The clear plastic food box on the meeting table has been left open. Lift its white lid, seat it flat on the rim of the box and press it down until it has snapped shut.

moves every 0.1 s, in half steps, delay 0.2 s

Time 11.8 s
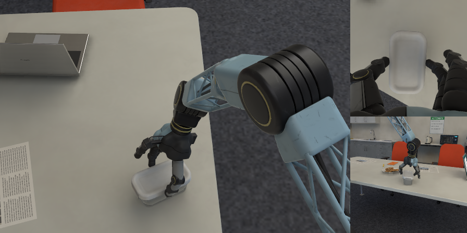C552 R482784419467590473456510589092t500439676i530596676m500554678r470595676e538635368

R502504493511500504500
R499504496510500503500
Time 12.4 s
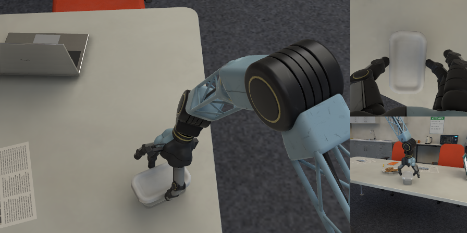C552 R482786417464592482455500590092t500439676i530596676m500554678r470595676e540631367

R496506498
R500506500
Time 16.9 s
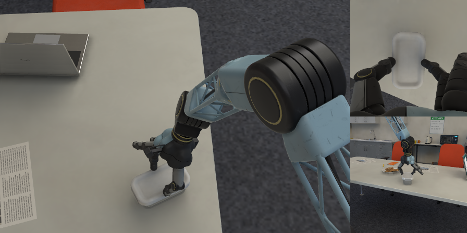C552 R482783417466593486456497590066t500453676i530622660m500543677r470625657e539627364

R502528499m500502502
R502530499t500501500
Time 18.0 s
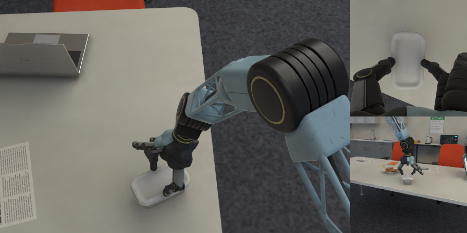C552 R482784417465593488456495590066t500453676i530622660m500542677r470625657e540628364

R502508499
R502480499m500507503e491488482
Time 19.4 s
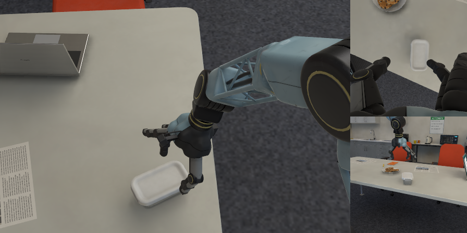C552 R493749403466593487457496590097t500439676i530622660m500560678r470625657e552600341

hold
hold
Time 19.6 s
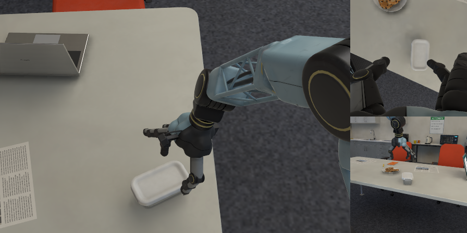C552 R493749403466593487456497590099t500438676i530622660m500560678r470625657e552600340

hold
hold
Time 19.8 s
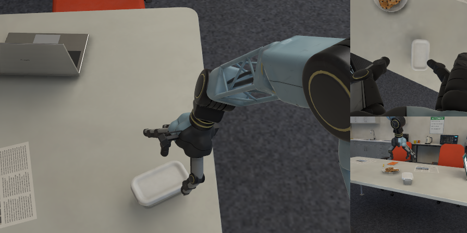C552 R493749403466593487456497590099t500438676i530622660m500560678r470625657e552600340

hold
hold
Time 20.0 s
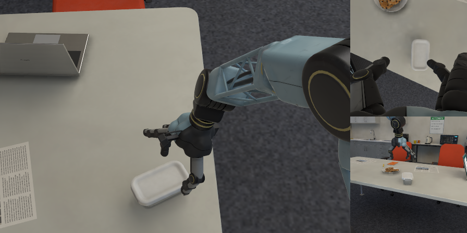C552 R493749403466593487456497590099t500438676i530622660m500560678r470625657e552600340

hold
hold
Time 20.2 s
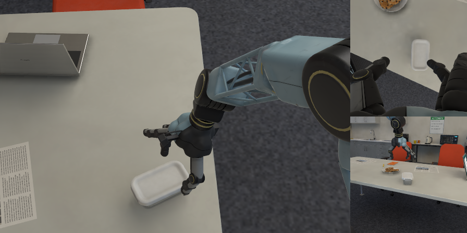C552 R493749403466593487456497590099t500438676i530622660m500560678r470625657e552600340

done
